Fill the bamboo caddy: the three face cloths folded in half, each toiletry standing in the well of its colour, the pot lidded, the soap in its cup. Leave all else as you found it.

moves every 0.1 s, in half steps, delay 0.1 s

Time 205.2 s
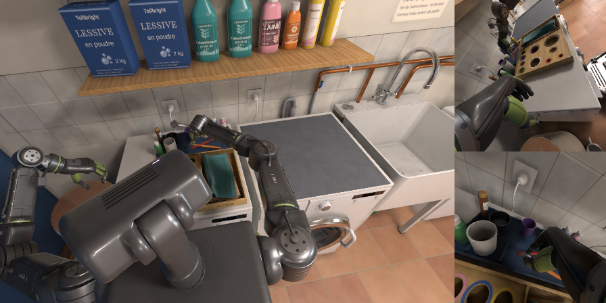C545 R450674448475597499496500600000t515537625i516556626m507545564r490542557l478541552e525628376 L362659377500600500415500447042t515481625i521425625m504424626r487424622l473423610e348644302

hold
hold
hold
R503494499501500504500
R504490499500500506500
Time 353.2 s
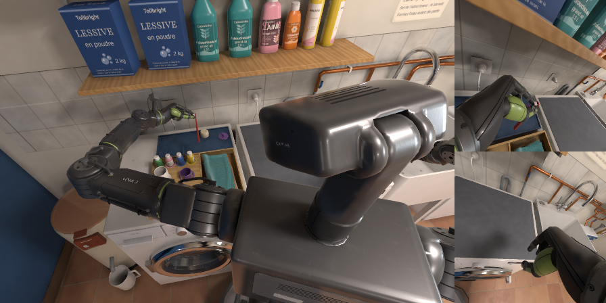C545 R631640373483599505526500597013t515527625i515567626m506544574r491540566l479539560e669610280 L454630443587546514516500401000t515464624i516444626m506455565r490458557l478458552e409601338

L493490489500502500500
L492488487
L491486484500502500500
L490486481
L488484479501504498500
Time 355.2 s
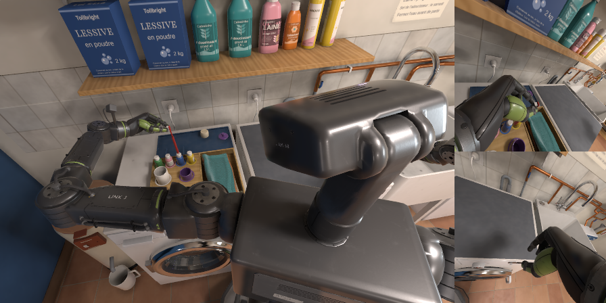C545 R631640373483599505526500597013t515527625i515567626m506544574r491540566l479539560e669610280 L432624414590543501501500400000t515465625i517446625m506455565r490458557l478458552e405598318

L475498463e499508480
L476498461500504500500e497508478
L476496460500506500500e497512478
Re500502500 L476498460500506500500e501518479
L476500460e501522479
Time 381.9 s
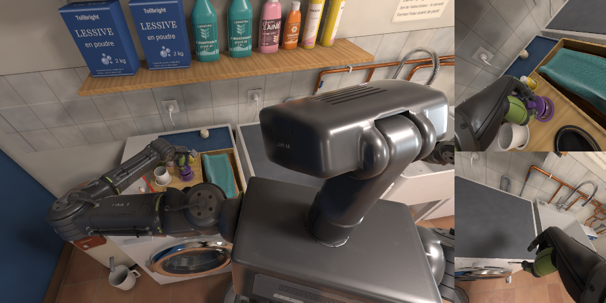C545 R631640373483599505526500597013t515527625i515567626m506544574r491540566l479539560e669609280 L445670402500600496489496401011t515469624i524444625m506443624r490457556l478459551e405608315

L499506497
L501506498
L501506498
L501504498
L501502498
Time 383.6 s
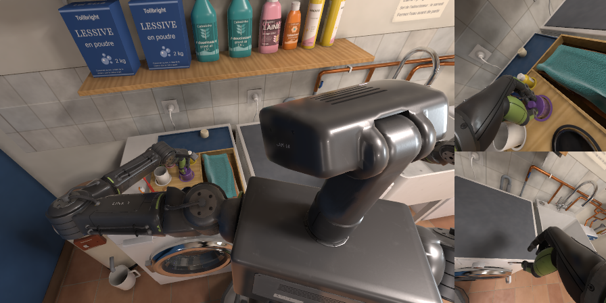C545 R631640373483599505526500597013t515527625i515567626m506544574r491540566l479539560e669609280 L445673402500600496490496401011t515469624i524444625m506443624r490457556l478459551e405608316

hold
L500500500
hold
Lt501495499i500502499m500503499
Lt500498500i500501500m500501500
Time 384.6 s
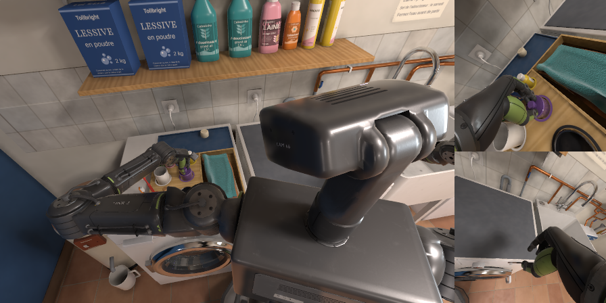C545 R631640373483598505526500597013t515527625i515567626m506544574r491540566l479539560e669609280 L445673402500600496490496401019t514473625i524440625m506437625r490457556l478459551e405608316

Lt501505500i500480499m500491500r500501505
Li499487499r500501503l500501503
Li500500501r500500502l500500502
Li500506501r500500502l500500502
Lr500500502
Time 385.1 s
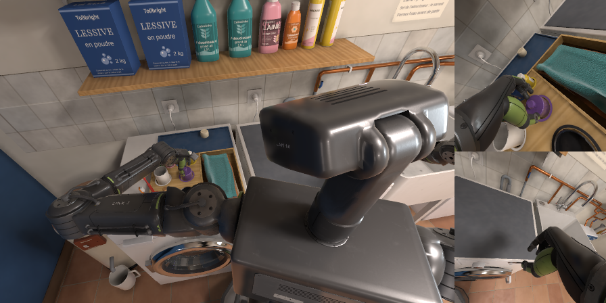C545 R631640373483599505526500597013t515527625i515567626m506544574r491540566l479539560e669609280 L445673402500600496490496401042t515480625i523421625m506427625r490460562l478461557e405608316

Li500504500m501500500r500500502
Lr500500502l500500501
Lr500500502
Lr500500502
L501490498m500500501
L501480498m500499501
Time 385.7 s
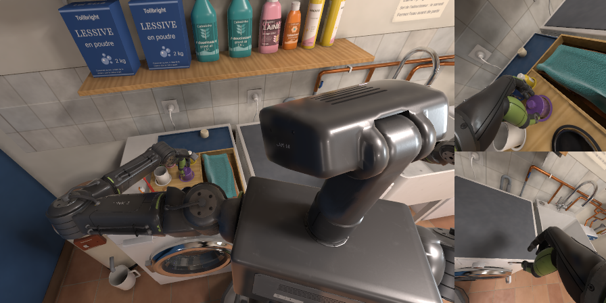C545 R631640373483599505526500597013t515527625i515567626m506544574r491540566l479539560e669609280 L445673402500600496490496401039t515480625i523426625m507427625r490460566l478461559e405608316

L500472500
L502468501t500501500i500499500m500498500
L508466507
L517466517t500503499i500497500m499498499
L533468533
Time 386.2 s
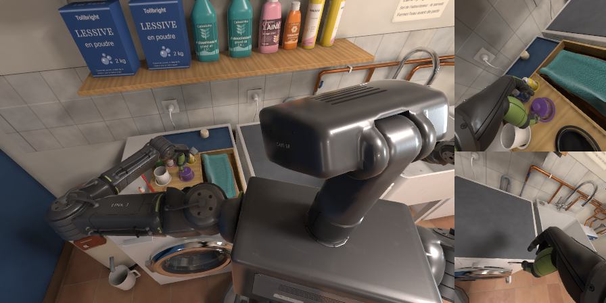C545 R631640372483599505526500597013t515527625i515567626m506544574r491540566l479539560e669609280 L446665403500600497490497401041t515481625i524425625m507425626r490459566l478461559e405607318

L544474548t500503500i500497500m500497500
L544484554
L539492557502502501500t500503500i500497500m500497500
L534496559502506501500m500498500
L533498561503506499500t501504500i500497500m500497500
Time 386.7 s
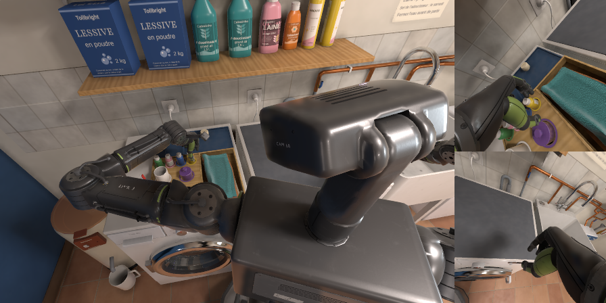C545 R632640373483599505526500597013t515527625i515567626m506544574r491540566l479539560e669609280 L457661418500600496488496401049t514485624i524421625m506421625r490459566l478461559e409601337

L530496564504506499500
L525496566504506501500t500503500i500497500m500497500e529478561
L517498566504506499500t500502500e530476558
L510496565504506499500t500503500i500497500m500497500
L501498562t500502500
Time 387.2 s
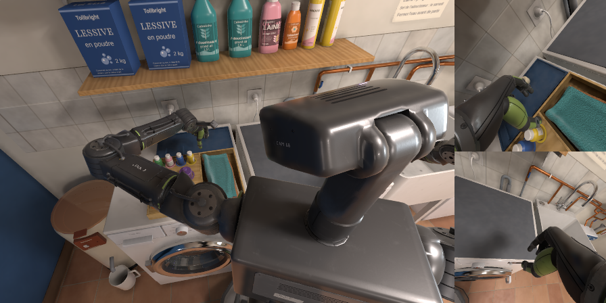C545 R632640373483599505526500597013t515527625i515567626m506544574r491540566l479539560e669609280 L464661436500600499482499402057t515489624i524417625m506417625r490459566l478461559e417595354

L494502564t500502500i500497500m500498500
L493508568i500498500
L493512568502500501500t500502500i500498500m500498500
L492516565
L492520565t500502500i500498500m500498500
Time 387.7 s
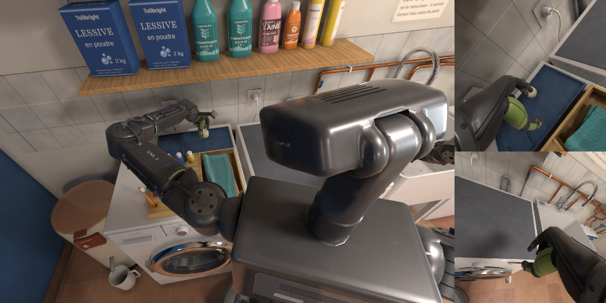C545 R631640373483599505526500597013t515527625i515567626m506544574r491540566l479539560e669609280 L463663454500600499481499402062t515491624i524414625m506415625r490459566l478461559e425595365

L491524561t500502500
L491524554m500499500e548520543
L492524546e545520535
L493522538
L492524527
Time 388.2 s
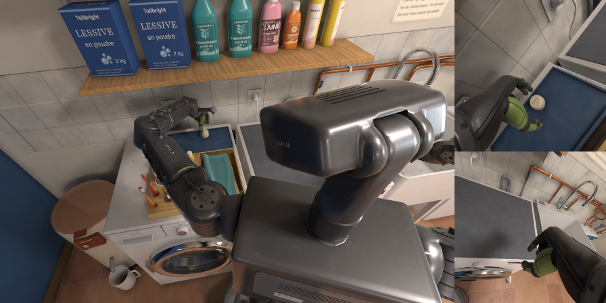C545 R632640373483599505526500597013t515527625i515567626m506544574r491540566l479539560e669609280 L460671471500600499481499402066t515494624i524413625m506413625r490459566l478461559e440601378

L493524519
L495518515
L497512509
L499506504
hold
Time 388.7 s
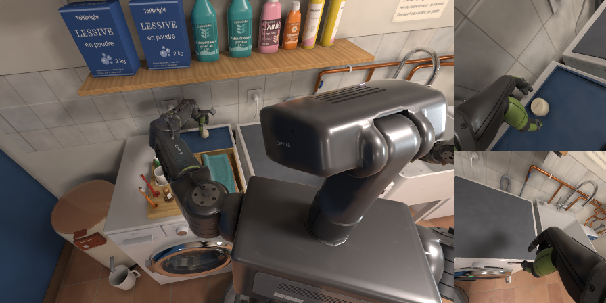C545 R632640373483599505526500597013t515527625i515567626m506544574r491540566l479539560e669609280 L459676476500600499481499402066t515494624i524413625m506413625r490459566l478461559e445606382

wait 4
L499496497
hold
L499498496
L499498496
hold
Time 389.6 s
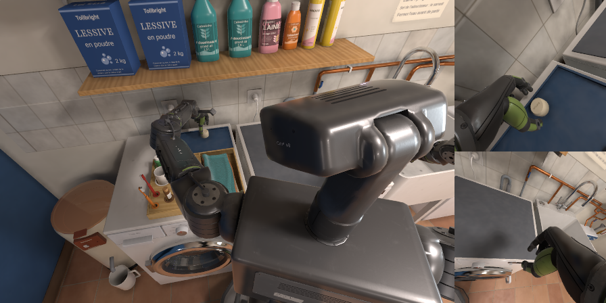C545 R632640373483598505526500597013t515527625i515567626m506544574r491540566l479539560e669609280 L459676476500600500481500402066t515494624i524413625m506413625r490459566l478461559e445606381

Lt500499500i500501500
L501502498
L501506498
L501512498t500494500i500503500m500503500r500500499l501500499
L500514500t500499500i500501500m500501500r500501500l501500500
L501516498t500495500i500503500m500503500r500500499
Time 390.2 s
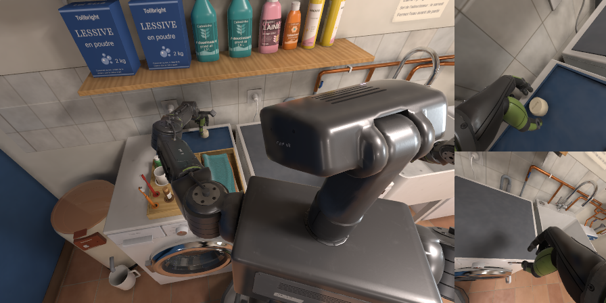C545 R632640373483598505526500597013t515527625i515567626m506544574r491540566l479539560e669609280 L458679477500600500481500402060t515490624i524415625m506415625r490460565l479461559e446608382

L501516498t500501500i500501500m500501500r500500501
L499514497t500495500i500503500m500502500r499500500
L501510498t500501500i500501500m500501500r500500501
L501508496t500495500i500502500m500502500r500500499
Lt500501500r500500501
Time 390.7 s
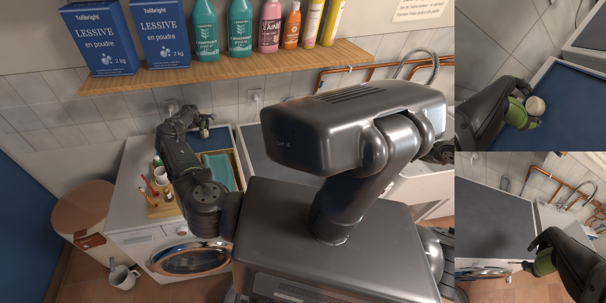C545 R632640373483598505526500597013t515527625i515567626m506544574r491540566l479539560e669609280 L459683477500600500481500402056t515488624i524417625m506417625r490460566l479461559e448611382

L499500497
hold
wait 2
Lt500495500i500505500m500505500r500500499
hold
Li500505500m500505500
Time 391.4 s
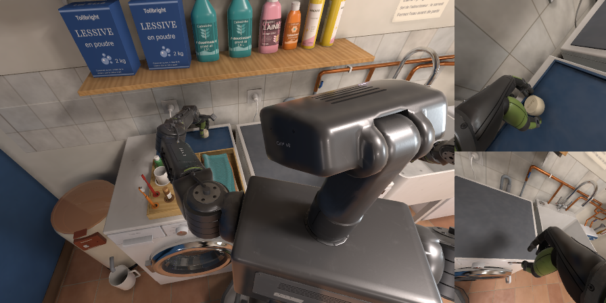C545 R632640373483598505526500597013t515527625i515567626m506544574r491540566l479539560e669609280 L458684477500600500482500402054t515488624i524419625m506418625r490460567l479461559e448611382

Lt500496500i500505500m500505500
Lt500496500i500505500m500505500
Lt500496500i500505500m500505500
Lt500500499i500501500m500501500
Lt500494499i500502500m500502499
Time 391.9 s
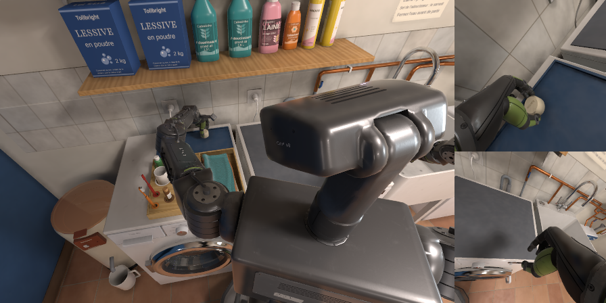C545 R632640373483598505526500597013t515527625i515567626m506544574r491540566l479539560e669609280 L458684477500600500481500402042t515483625i524427626m506426626r490460566l479461559e448611382

Lt501488498i500504499m500505498r500500497l500500497
Lt501484498i499506499m500507498
Lt501486498r500500497
Lt501485498i499508499m500508498r500500497l501499498
Ll501499498
Lr500500497l501499498
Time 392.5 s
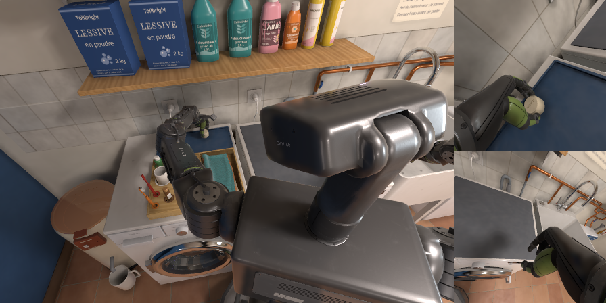C545 R632640373483598505526500597013t515527625i515567626m506544574r491540566l479539560e669609280 L458684477500600500481500402039t515481624i524427626m507426625r490460561l479460555e448611382

Lr500500497l500500498
hold
Lr500499497l500500498
L501494496
L501486496
L499478497r500499499l500499499
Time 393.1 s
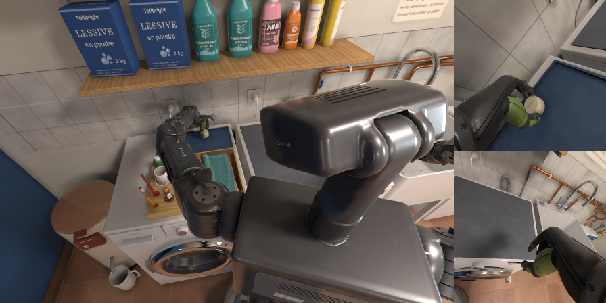C545 R632640373483598505526500597013t515527625i515567626m506544574r491540566l479539560e669609280 L459683477500600500481500402039t515481625i524427626m507426625r490459557l479460552e447611382

L499474497
L499472496
L500468494r499499499l500499499
L505466487e485472495
L508464477e475466487
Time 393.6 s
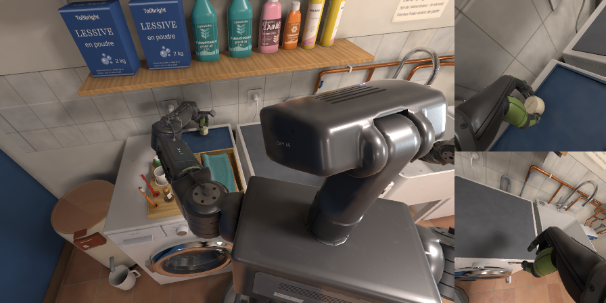C545 R632640373483598505526500597013t515527625i515567626m506544574r491540566l479539560e669609280 L459676476500600500481500402039t515481625i524427626m507426625r490458556l478458551e444605381

L511464464e463462478
L513466452
L516470444
L517476442500502500500
L515482440500504500500
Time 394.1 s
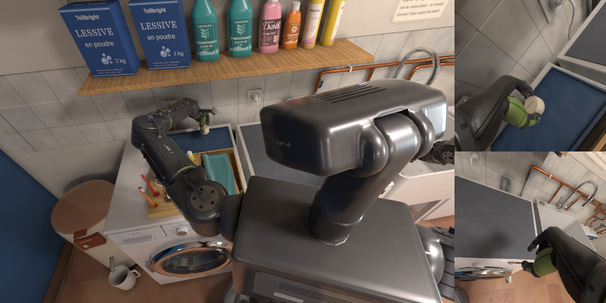C545 R631640373483598505526500597013t515527625i515567626m506544574r491540566l479539560e669609280 L462668465500600500481500402039t515481625i524427626m507426625r490458556l478458551e432596372

L514486437498504499500
L514488437498504499500
L513490435498504499500
L514492433500506500500
L514492433500506500500
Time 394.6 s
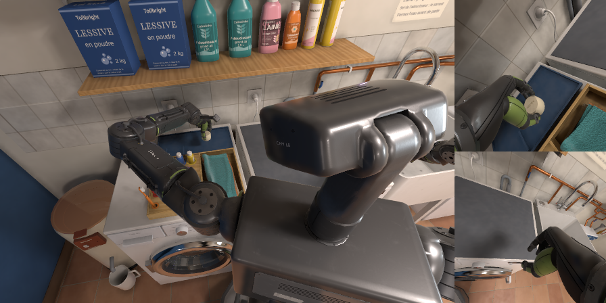C545 R632640373483598505526500597013t515527625i515567626m506544574r491540566l479539560e669609280 L466665447500600500477500403039t515481625i524427626m507426625r490458556l478458551e421595361

L513492435498504499500e475498463
L510496436498504499500
L508498435498506499500
L505498432498506499500
L503498433500506500500
